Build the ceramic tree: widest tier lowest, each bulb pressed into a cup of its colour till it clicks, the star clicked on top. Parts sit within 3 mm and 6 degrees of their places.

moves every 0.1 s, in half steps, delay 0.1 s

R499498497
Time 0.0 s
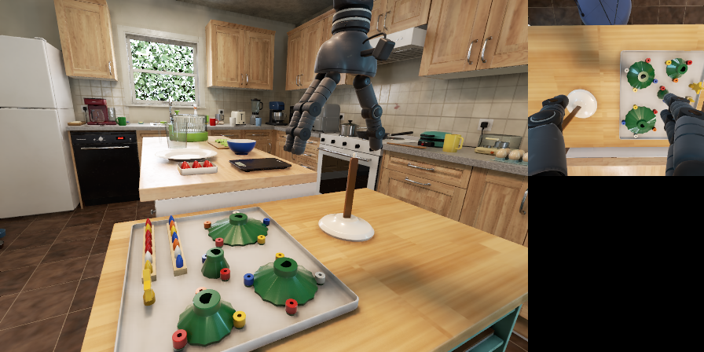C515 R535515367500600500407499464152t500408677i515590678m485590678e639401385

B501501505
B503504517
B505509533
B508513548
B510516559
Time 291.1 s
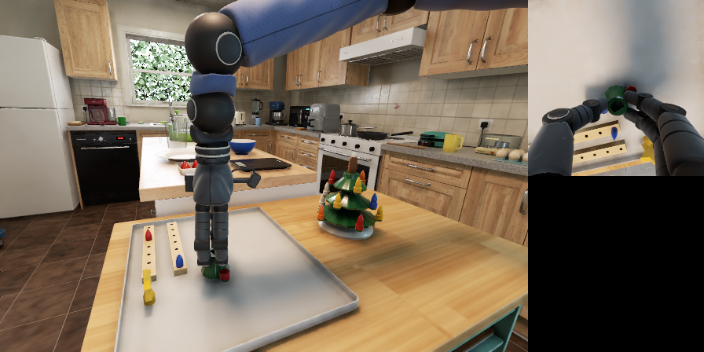C515 R478568360500600500508500400023t500476676i515521678m485523678e568434399

R503446499500498500500
R517428507500494500500
R536418518500490500500t500515495i500488496m500488497e548446508
R555422534500482500500t500517494i500487496m500486496e569444516
R571434543499478497500t500518493i500485495m500485495e579454522
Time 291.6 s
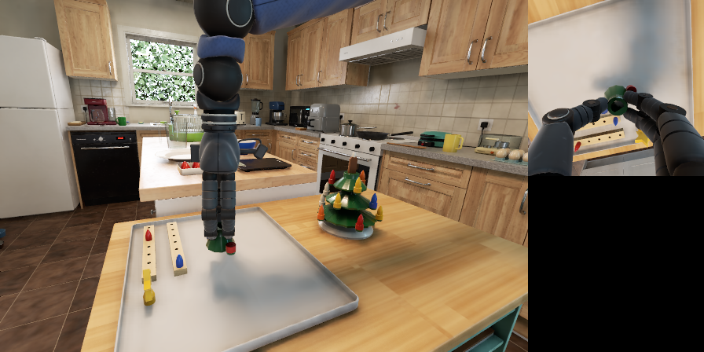C515 R484551363499600500514500401023t500477676i515521678m485523678e580422401

R577440549499476497500e589460526
R579442550501476498500e592462523
R579444550501476498500e592464518
R580444548501474498500e593466515
R578442547501474498500e594468511
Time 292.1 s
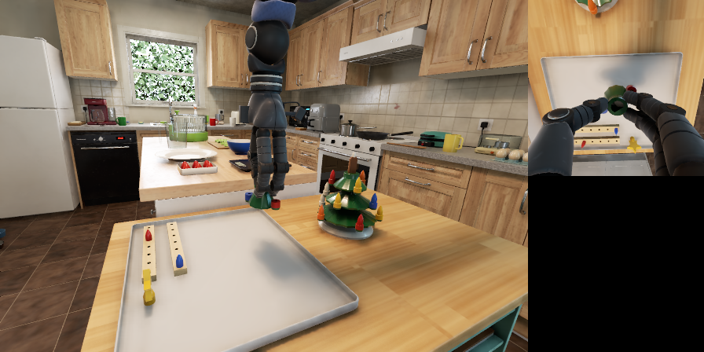C515 R505536377499600500536500407023t500477676i515521678m485523678e606411407

R578442547501476498500e593472508
R578444547499476497500e594474506
R579442550499476497500e595476503
R579442550501476498500e594480500
R579444550501474498500e594482496
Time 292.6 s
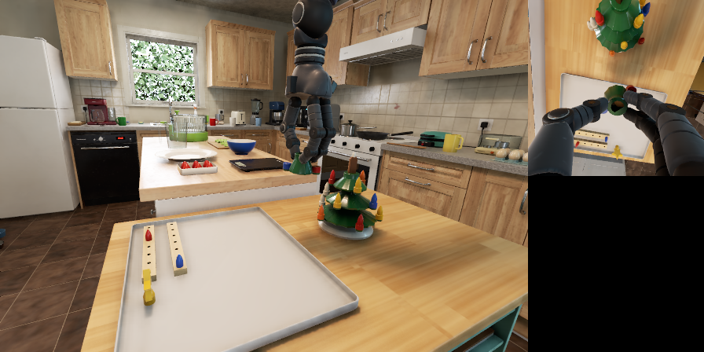C515 R526521391499600500557500418023t500477676i515521678m485523678e633403408

R581450551501474498500e592488495
R583460551501474498500e589496496
R583474551501476498500e585504497
R578488547501476498500e578512498
R563498537501482498500e560516500
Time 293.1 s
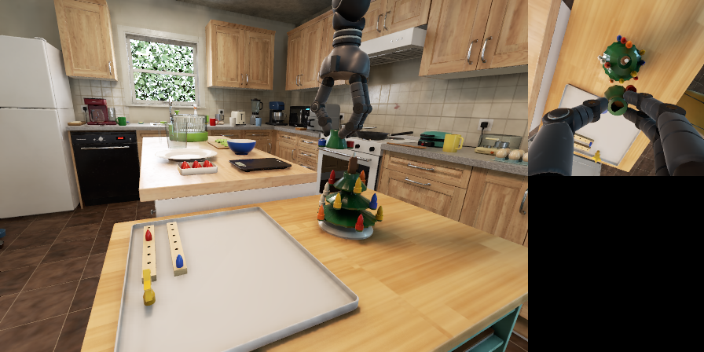C515 R549511405499600500575500434023t500477676i515521678m485523678e658402407

R547500529501488498500e542514501
R531502519
R523504513
R515506506
R509504504
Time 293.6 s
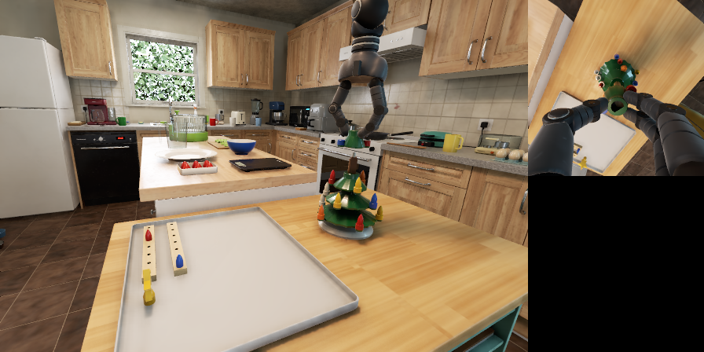C515 R559513412500600499580500440023t500477676i515521678m485523678e666405407

R504502500
hold
hold
hold
hold
hold
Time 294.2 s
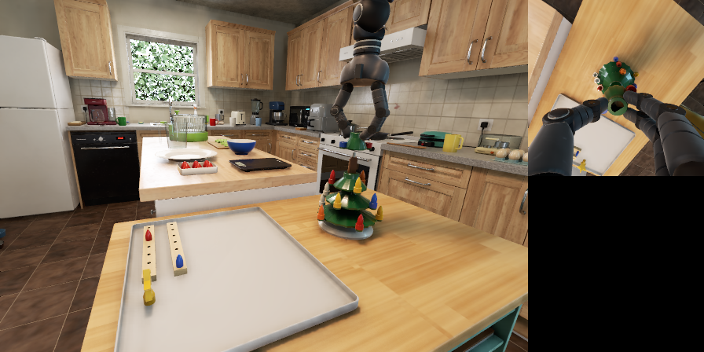C515 R560513413500600500580500440023t500477676i515521678m485523678e666406407

hold
R498500499499498497500
R498508499499494497500
R498516499499494497500
R498520499499496497500
R498524499
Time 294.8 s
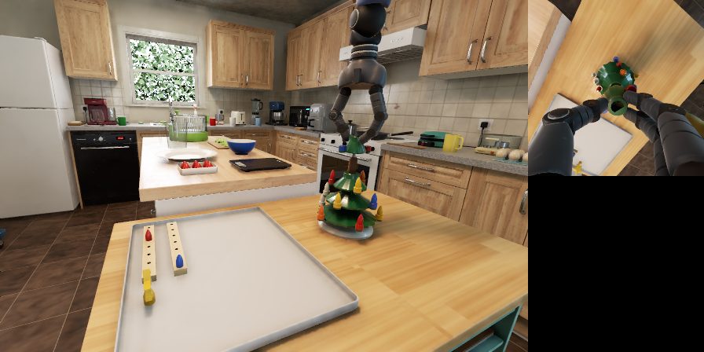C515 R560517414502600498582497443023t500477676i515521678m485523678e664407408

R500526496
R501526496e497514507
R501522496e498510506
R500520496
R500520496
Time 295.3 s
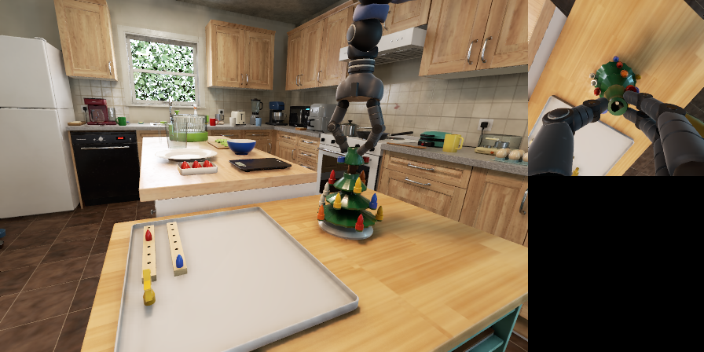C515 R560524414502600499582497443023t500477676i515521678m485523678e662409410

R499518497
R501518498
R499514497
R500512496
hold
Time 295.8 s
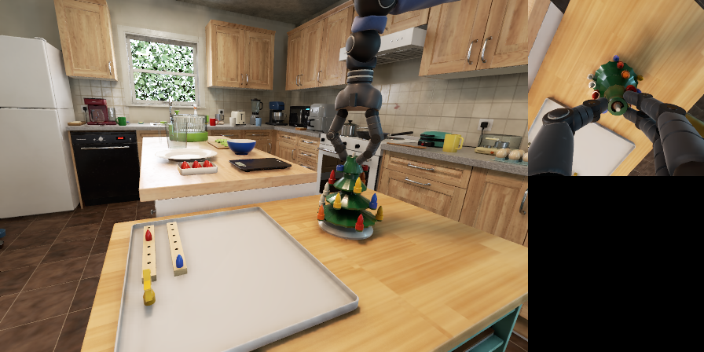C515 R560530414502600499582497443023t500477676i515521678m485523678e661412411

Rt500513495i500489496m500488496
R499500497t500505499i500496499m500496499
Rt500499500i500501500m500501500
Rt500498500i500502500m500502500
Rt500497500i500503500m500503500
Rt500496500i500504500m500504500
Rt500494500i500507500m500506500
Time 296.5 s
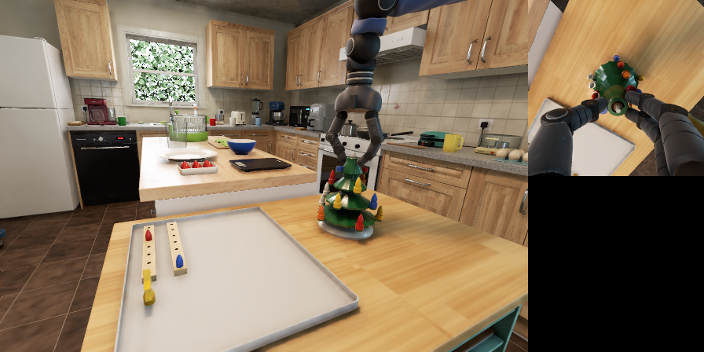C515 R560530414502600498582497443030t500473676i515525678m485527678e661412411

Rm500503500
Ri500503500
R501496496
hold
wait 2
R499486497
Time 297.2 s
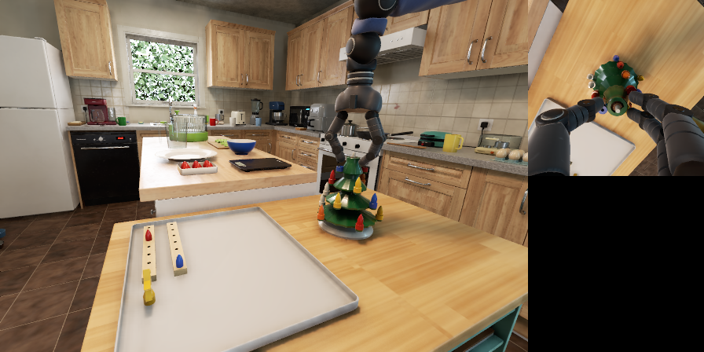C515 R560530414502600498582497443039t500468676i515530678m485530678e662412411

R497470497t500504500i500495500m500496500
R490450492500504500500t500511500i500494500m500490500e497478490
R480442486500508500500t500510500i500494500m500495500e487472489
R450470470501518498500t500505500i500494500m500495500e454482497
R421510454501528498500i500499500m500499500e417498509
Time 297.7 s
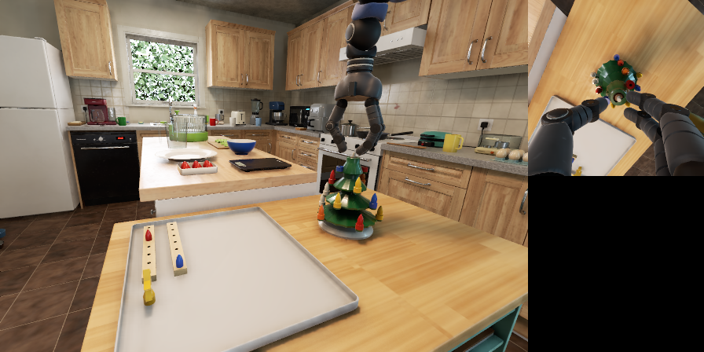C515 R556520412502600498579498439024t500478676i515525678m485523678e657407409

R405532446501532498500t500505498i500495498m500494498e403506512
R404534448500534500500t500501500i500497500m500497500e404512510
R407534447501534503500t500506498i500494498m500495498e405520508
R408532445501534503500t500513495i500489497m500491497e405522506
R408532445499534502500t500501500i500498500m500499500e402526503
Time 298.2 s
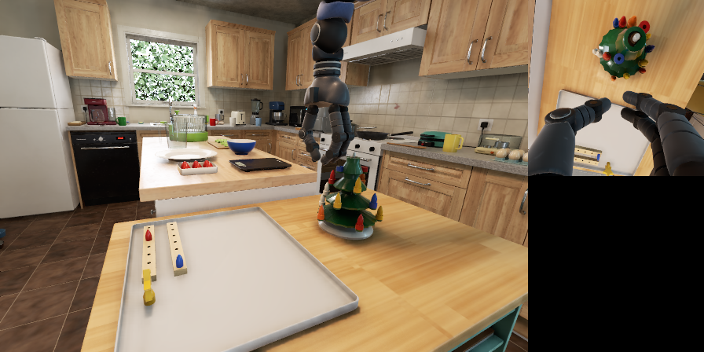C515 R531529398503600498557497418013t500482675i515518677m485518677e629409410

R407532447499532502500t500494503i500503502m500503502e402528498
R407534447502532501500i500506502e401530496
R407534447502534501500t500495502e402534492
R407534447499534502500e406536489
R408532445499534502500e407538485
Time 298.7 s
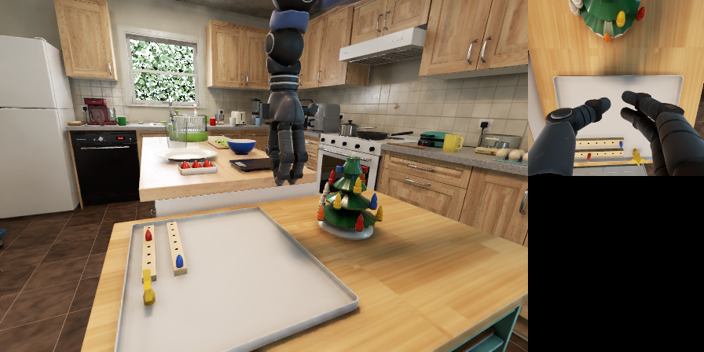C515 R506539384503600497529497404017t500479677i515519678m485519678e601416408

R409532447501532503500e408538482
R409534447501532503500e407542479
R407532447501534503500e407544475
R407532447500534500500e407542468
R409532447500532500500
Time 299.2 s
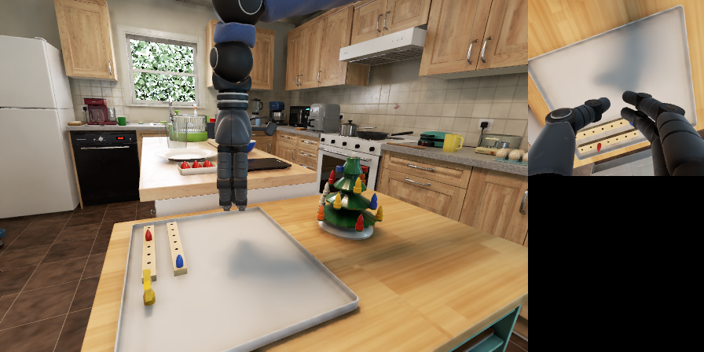C515 R481548371502600497498497400018t500479677i515520678m485519678e575425400

R414532450501530503500
R430528458501526503500
R446522468501520503500
R462520477501514503500
R475520482500510500500
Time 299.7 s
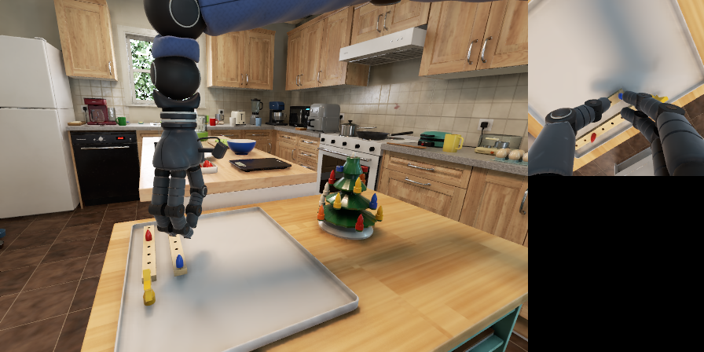C515 R462557360501600496474497404018t500479677i515520678m485519678e559435393

R487522490
R495522496e489514496
R499520497501500503500
R501512498
hold
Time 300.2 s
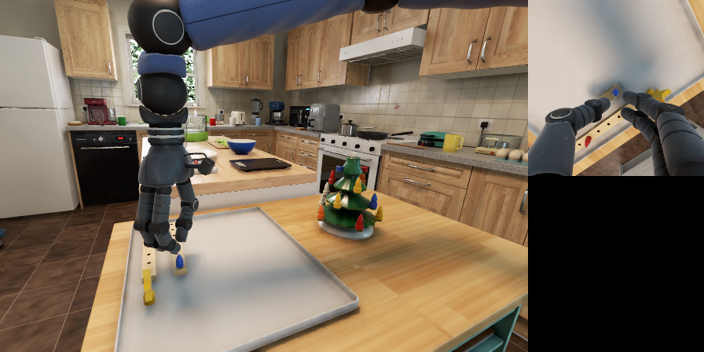C515 R459563358501600496471497404018t500479677i515520678m485519678e556438392

hold
hold
R500498496
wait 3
R501506498
R500514500
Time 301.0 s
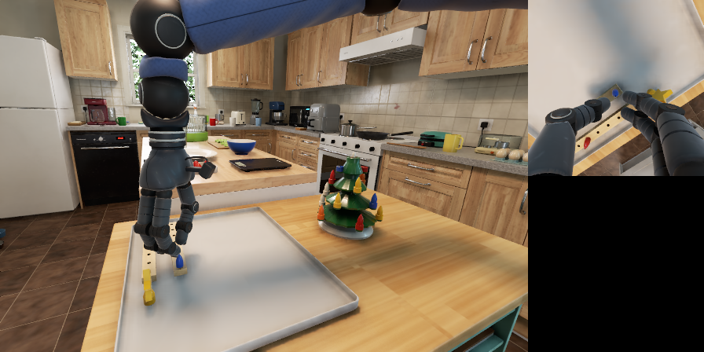C515 R459564359500600497471497404018t500479677i515520678m485519678e556439392

R500522500
R500526500t500505500i500496500m500496500
R501524498t500506500i500495500m500495500
R501518498t500506500m500495500
R499508497t500506500i500495500m500495500
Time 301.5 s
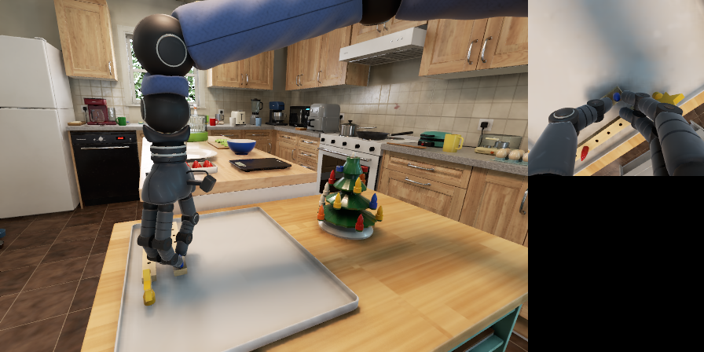C515 R459570359501600496471497404008t500484677i515516678m485515678e555443392

Rt500506500i500495500m500495500
Rt500501500i500500501m500495500
R501498496i500501500m500495500
Rt500504498i500497498m500499499
Rt500508497i500493497m500498498
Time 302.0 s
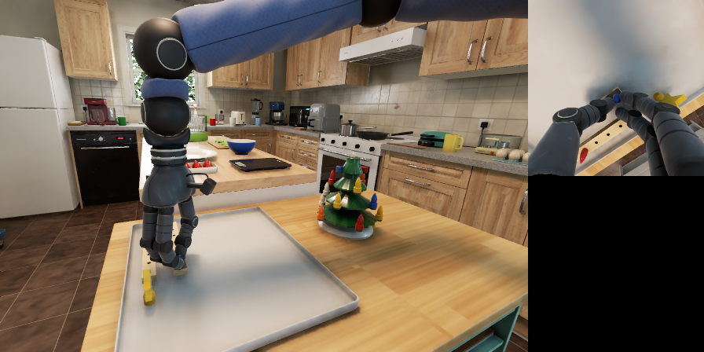C515 R459571359500600497471497404003t500487677i515515679m485509678e555444392

Rt500511496i500491497m500496498
Rt500511496i500490497m500495498
hold
Rt500508496i500489496
R499498497
